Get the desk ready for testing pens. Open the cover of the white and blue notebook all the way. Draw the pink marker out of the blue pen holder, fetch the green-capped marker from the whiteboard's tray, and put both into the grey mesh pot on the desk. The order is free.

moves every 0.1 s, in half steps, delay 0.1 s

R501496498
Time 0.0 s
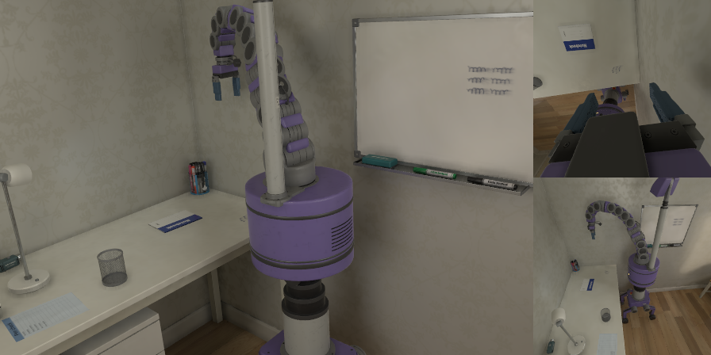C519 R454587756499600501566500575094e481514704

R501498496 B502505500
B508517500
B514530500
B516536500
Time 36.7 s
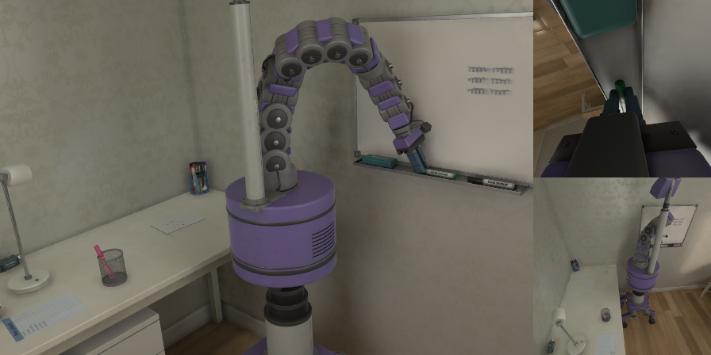C519 R615635631540591493566476571016e559533608

hold
R492476494
R482456486
R459450483495502505500
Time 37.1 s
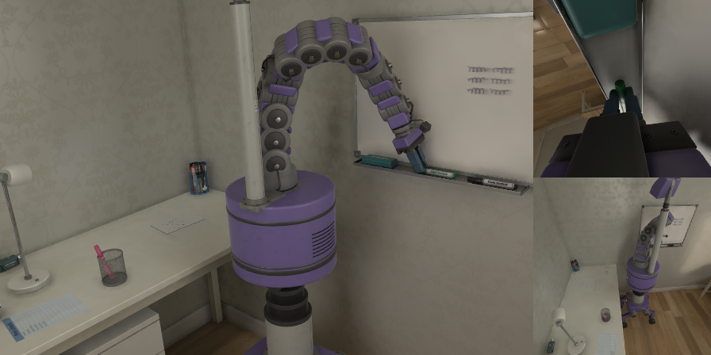C519 R614632630540591493566476571016e555532605

R436456482486506511500
R416478491476510518500
R399502497466512522500e497494550
R390502503460512522500
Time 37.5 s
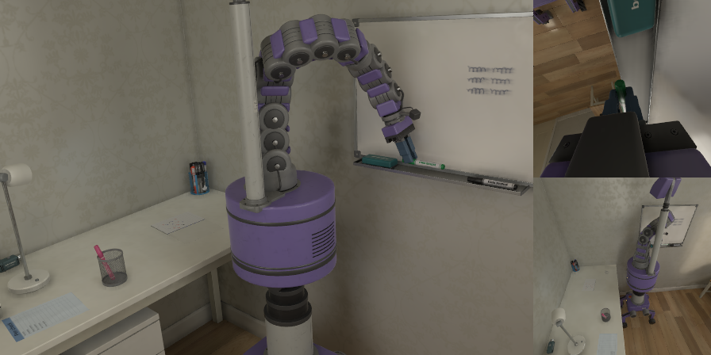C519 R599626627531593480571491570016e549528609

R388492506458508520500
R386484523459502516500
R384482542462496513500e499508591
R392486565472488511500e499514591
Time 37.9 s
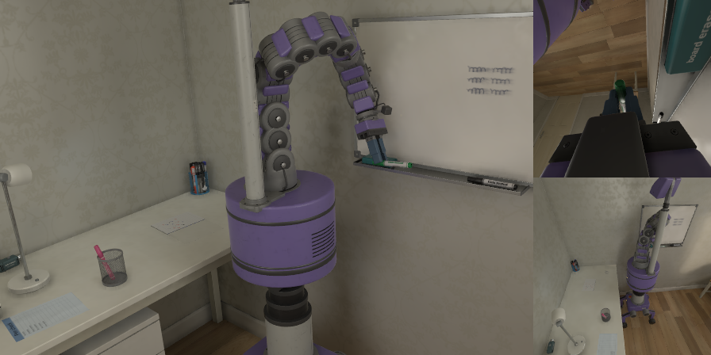C519 R575624631519586454573520566016e548527626

R400494579482482510500e497514591
R404502588492480510500e492514588
R404508590500480510500e487516583
R402514589505480511500e482516580
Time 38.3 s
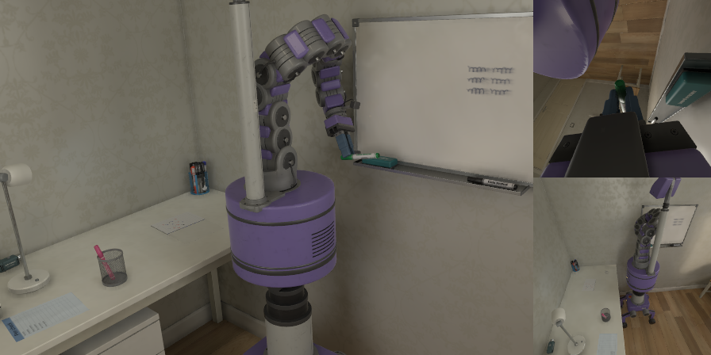C519 R553624648520582447561532572016e545530644

R399516586507480511500e476514580
R396518582509482510500e469512577
R391520577511482512500e463514577
R385522570513484511500e455512570
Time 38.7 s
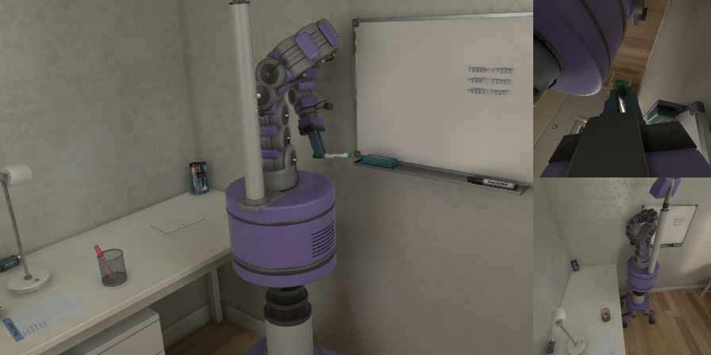C519 R531628667521586454547532582016e538533662

R383522561515486511500
R379524553513488511500
R377526552515490511500
R377526545515492511500
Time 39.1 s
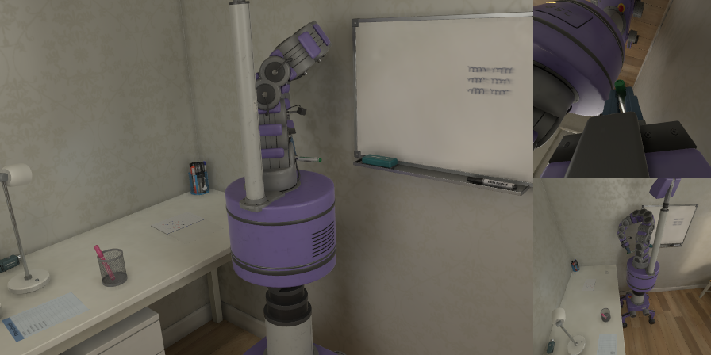C519 R506633680518592464536528589016e524535677

R373528538517494510500e420508552
R374532532517494510500
R373534526517494512500
R371538520518494514500
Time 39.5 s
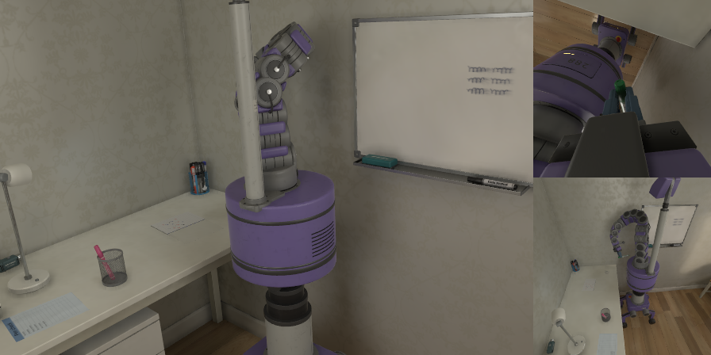C519 R479640689514596475529520594016e504536689

R371540512518492514500
R374544505516490517500
R374546499515490519500
R374544491512486524500
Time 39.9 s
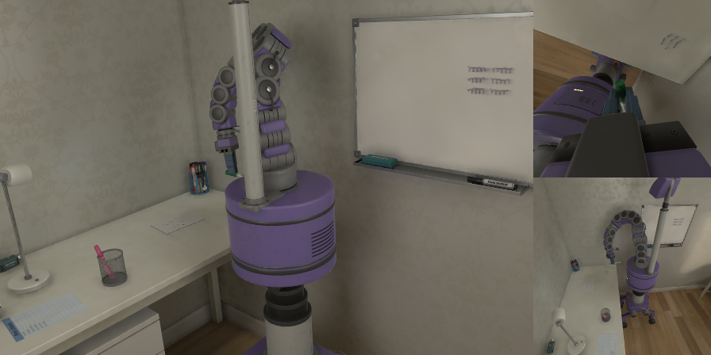C519 R451649691505599487521512597016e479539693

R375546482510482526500
R374544472507480531500e413534498
R376542462504478534500
R382536452500474537500
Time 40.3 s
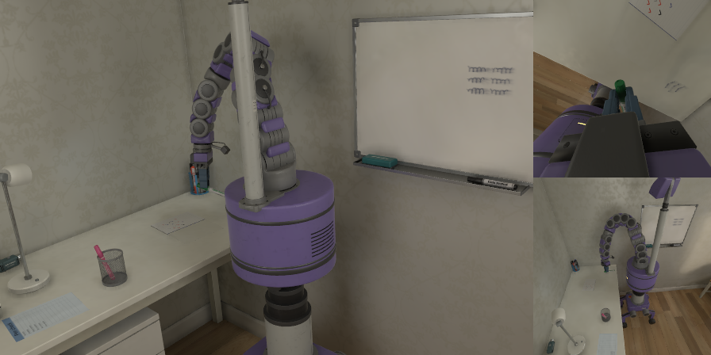C519 R424659687488599492506509599016e459546693

R385526447497474540500
R392516443495474540500
R399508440495474540500
R405498438495476540500
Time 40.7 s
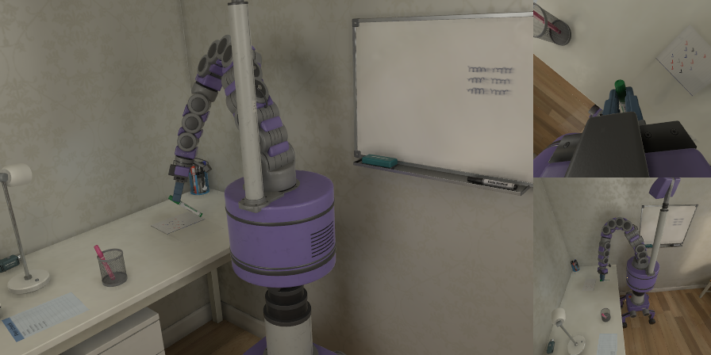C519 R399665675464592485483509598016e448555693

R413490436495476540500
R420484432493476541500e477544506
R428476429491476541500e481544507
R438466420491474541500e491544506
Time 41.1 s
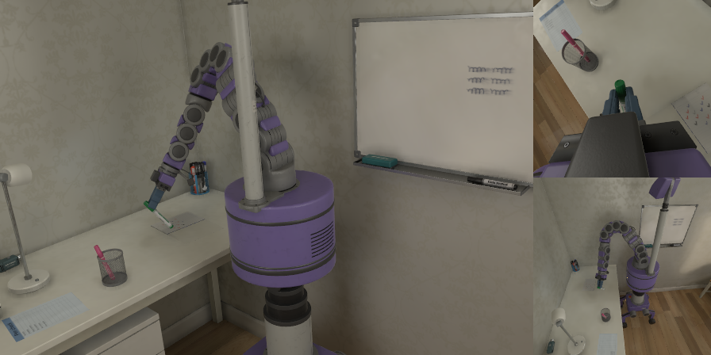C519 R380663661443578474464505593016e442563693

R449458413491474539500e493542504
R463454406486472536500
R478452398483470533500
R492458407483474525500
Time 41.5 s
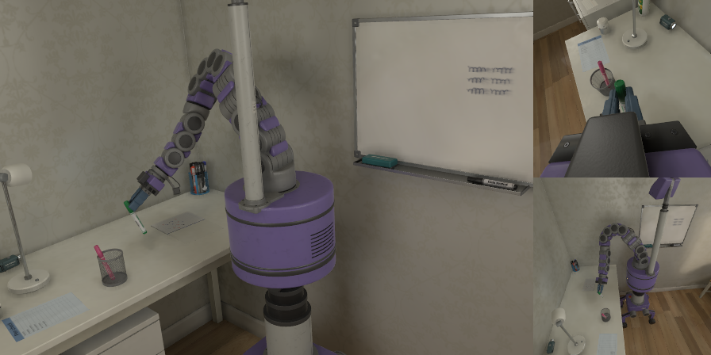C519 R370654643432558456446500584016e439569692

R502466423486478518500
R506478455492486510500
hold
hold
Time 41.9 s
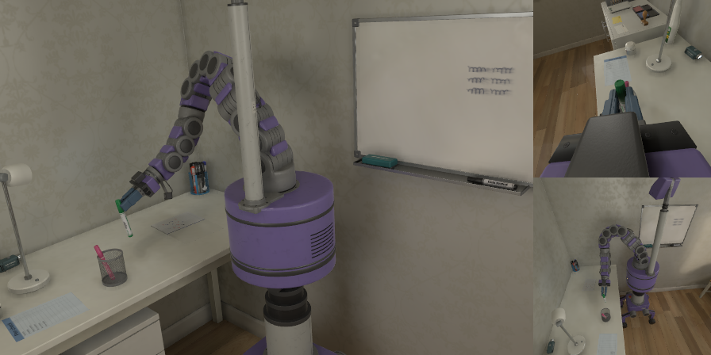C519 R370649630433547443435500576016e435569689

hold
hold
hold
R506496499
hold
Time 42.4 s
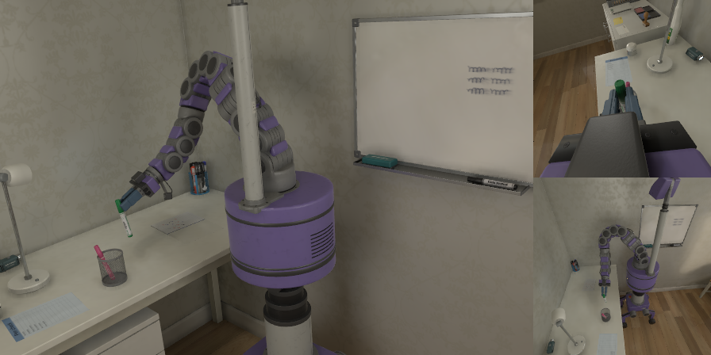C519 R370649630433547443435500576016e435569689

hold
hold
R486502483
R467506465
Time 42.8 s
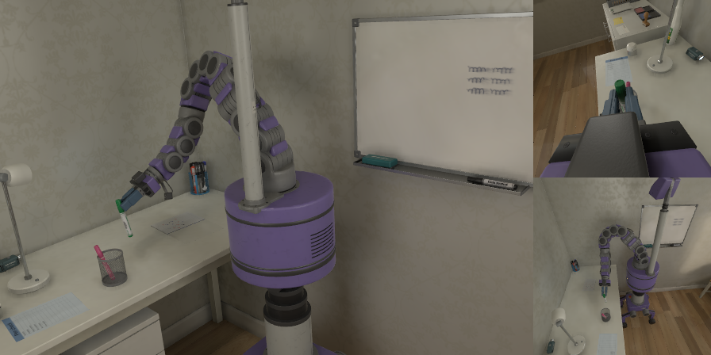C519 R369649628433547443435500576016e433569688

R449512448499500502500
R444520443
R459548458502500500500
R481572480505502497500
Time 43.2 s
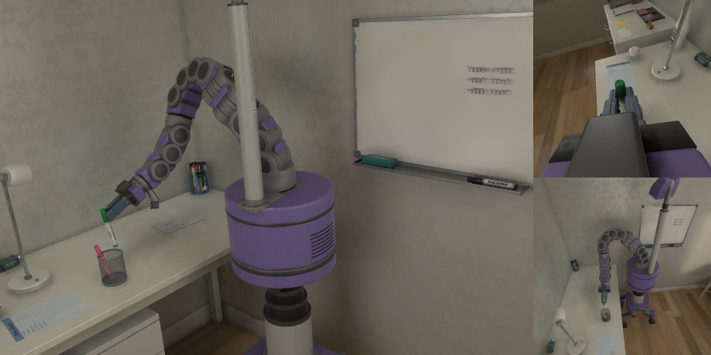C519 R358655618434547442434500575016e421576679

R497584497505502495500
R507584503505502495500
R508574506
R507558504501500498500
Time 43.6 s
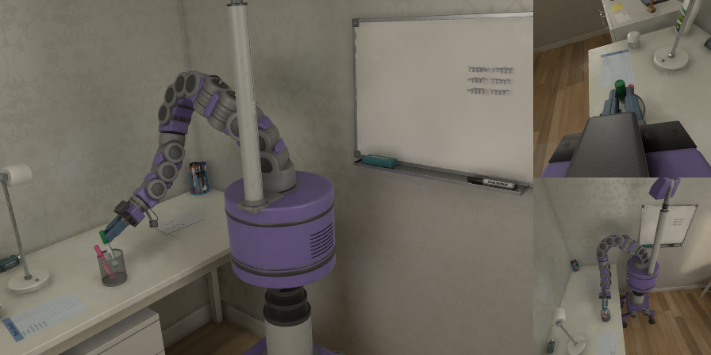C519 R357674617434550444435500576016e414589677

R505540503e491538498
R504522501
R504510501
hold
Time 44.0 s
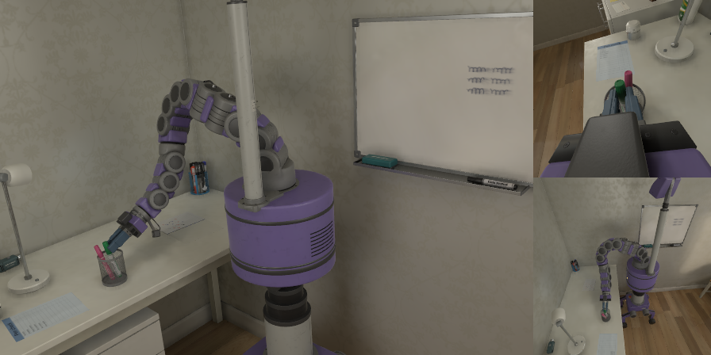C519 R358680618435551444435500576016e413595677

R502496500
hold
R502496500500500500514
hold
hold
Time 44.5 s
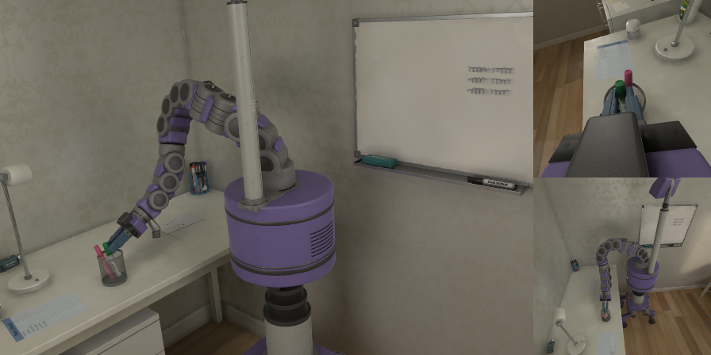C519 R358680618435551444435500576025e413595677

hold
R505494503
R515482511
R527464520
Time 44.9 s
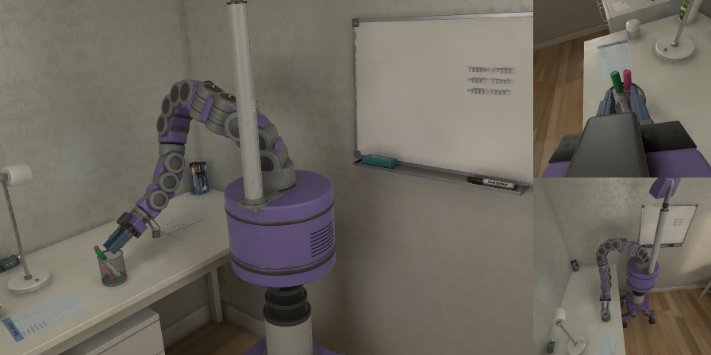C519 R358680618435551444435500576030e414594678

R537446528
R545434535502500500500
R547422540
R548416538
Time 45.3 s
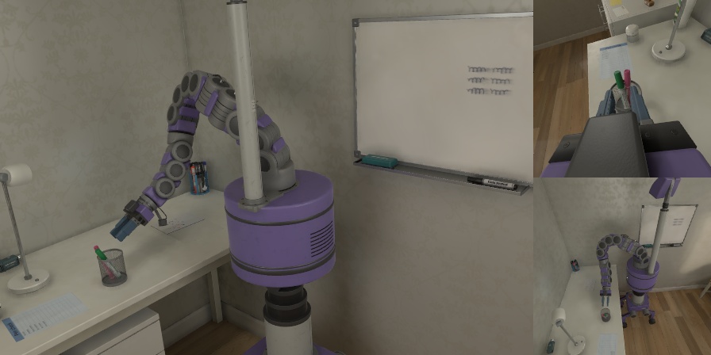C519 R366668625435552445435499576030e427583687

R539424534
R532442523e540442511
R519468512
hold
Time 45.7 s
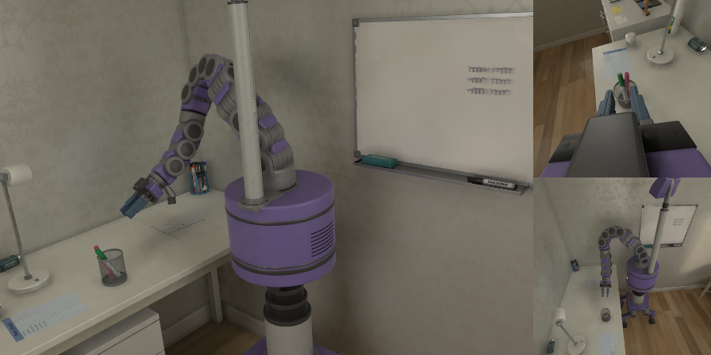C519 R373653631435552445435499576030e436571691

hold
hold
R502496500
hold
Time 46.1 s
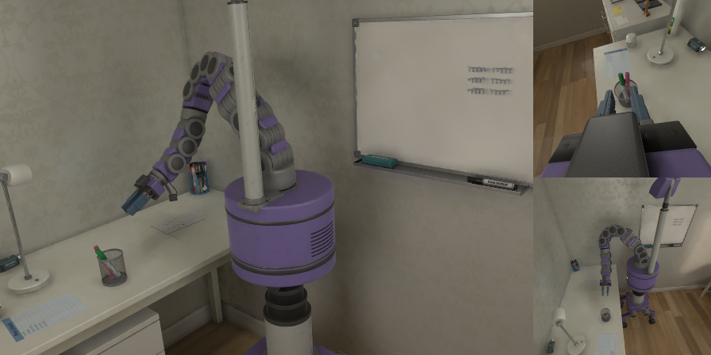C519 R373653631435552444435500576030e436570690

hold
hold
hold
hold
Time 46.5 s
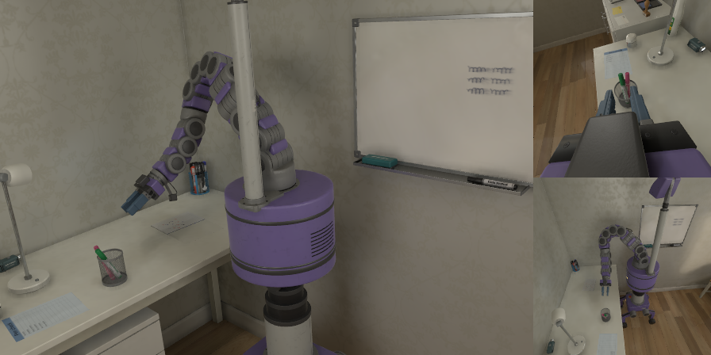C519 R373653631435552444435500576030e436570690

hold
hold
hold
hold
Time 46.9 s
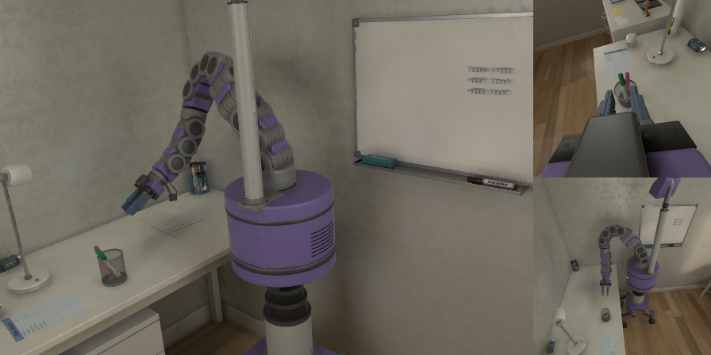C519 R373653631435552444435500576030e436570690

done
